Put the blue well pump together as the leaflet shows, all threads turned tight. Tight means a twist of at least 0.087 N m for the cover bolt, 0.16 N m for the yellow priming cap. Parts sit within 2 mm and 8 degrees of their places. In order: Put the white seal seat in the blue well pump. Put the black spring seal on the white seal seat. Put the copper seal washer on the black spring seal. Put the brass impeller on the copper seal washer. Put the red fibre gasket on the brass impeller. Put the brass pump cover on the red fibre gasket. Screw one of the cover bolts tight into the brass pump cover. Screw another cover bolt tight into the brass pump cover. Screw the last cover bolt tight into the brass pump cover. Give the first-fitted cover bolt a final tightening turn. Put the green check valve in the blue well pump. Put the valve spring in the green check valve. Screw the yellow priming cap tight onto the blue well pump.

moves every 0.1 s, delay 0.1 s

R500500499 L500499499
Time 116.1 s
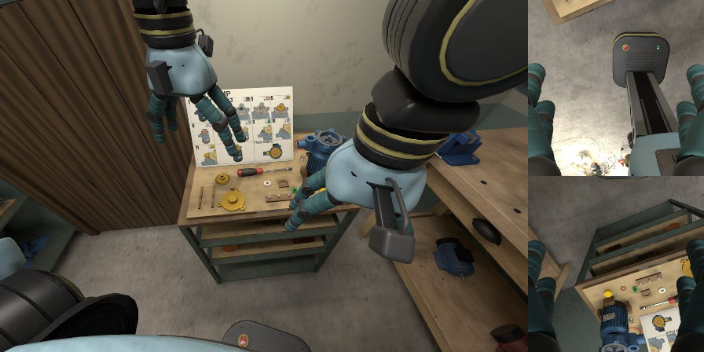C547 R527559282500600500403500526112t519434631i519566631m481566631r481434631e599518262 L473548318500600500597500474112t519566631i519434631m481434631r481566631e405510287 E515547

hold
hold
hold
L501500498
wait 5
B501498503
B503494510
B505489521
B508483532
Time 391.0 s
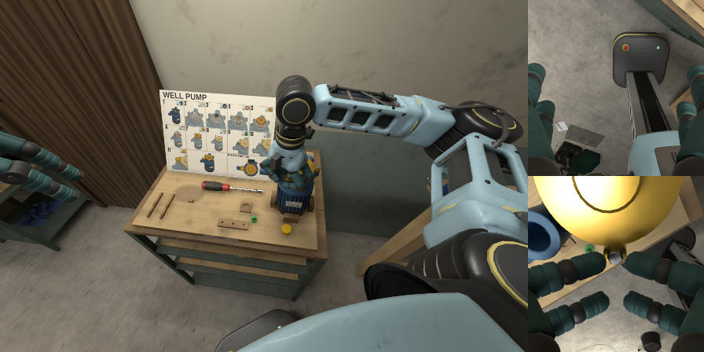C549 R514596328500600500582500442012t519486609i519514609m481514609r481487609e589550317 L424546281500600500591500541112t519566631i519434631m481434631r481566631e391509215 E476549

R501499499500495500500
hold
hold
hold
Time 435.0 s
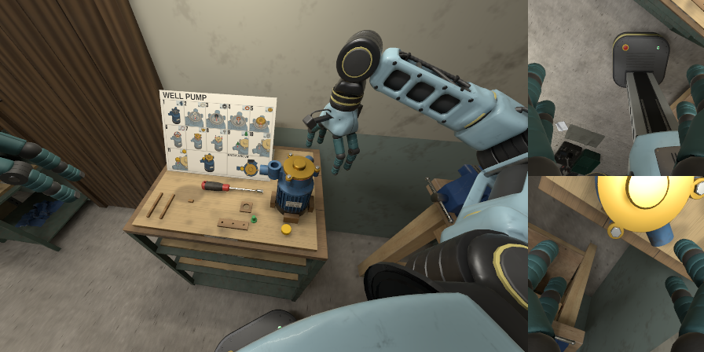C549 R541582342500600499458500591090t519447631i519553631m481552631r481447632e604548304 L424546281500600500591500541112t519566631i519434631m481434631r481566631e391510215 E476549

R475494487501496500500t500511500i500489500m500489500r500511500
R466497482501492500500t500511500i500489500m500489500r500511500
R462499479500488500500t500511500i500489500m500489500r500511500
R460502478500485500500t500511500i500489500m500489500r500511500
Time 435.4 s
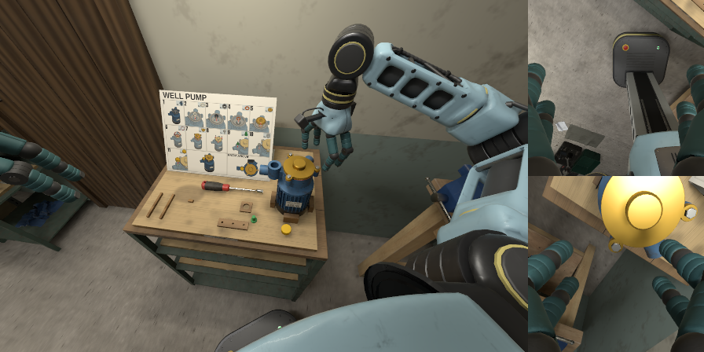C549 R534580339500600500454500589064t519460631i519540632m481539631r481460632e599548309 L424546281500600500591500541112t519566631i519434631m481434631r481566631e391509215 E476549

R461504477500482500500t500512500i500489500m500488500r500511500e476495519
R461507477500480500500t500512500i500488500m500488500r500512500
R462509477500479501500t500512499i500487499m500488499r500513499
R462512478499477501500t500505499i500492498m500492498r500508498
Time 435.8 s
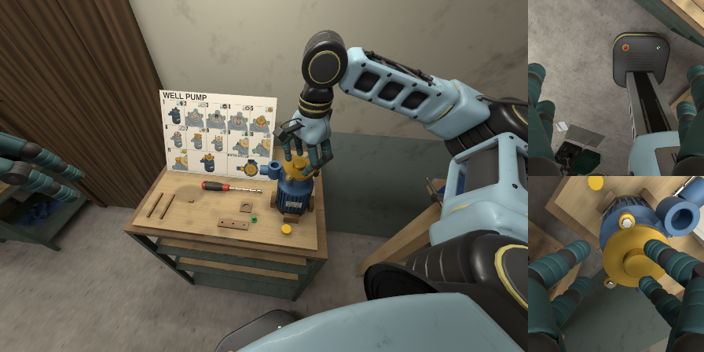C549 R521582332501600500438500578036t519475632i519527632m481526632r481473632e592547315 L424546281500600500591500541112t519566631i519434631m481434631r481566631e391510215 E476549

R462514479499477501500t500516494i500476491m500476491r500524491
R463517480500476500500t500505499i500492498m500493498r500508498
R464520482500475500500t500514495i500480492m500480492r500521492
R466524485500475501500t500494503i500508504m500509504r500492504
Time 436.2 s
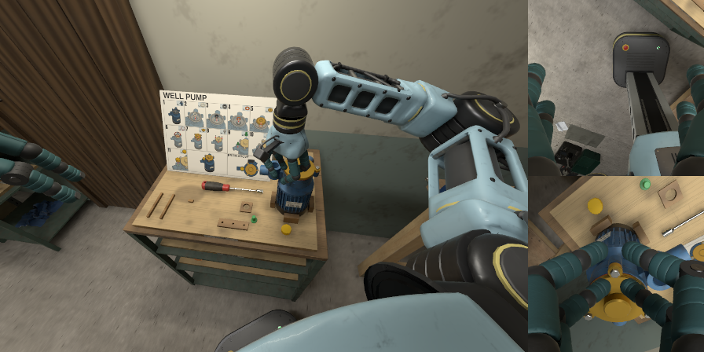C549 R509586326501600500420501560007t519487628i519511627m481510627r481489627e582548320 L424546281500600500591500541112t519566631i519434631m481434631r481566631e391510215 E476549

R468527488500475501500
R470531492500475501500
R473534497500475501500
R478538502500476500500
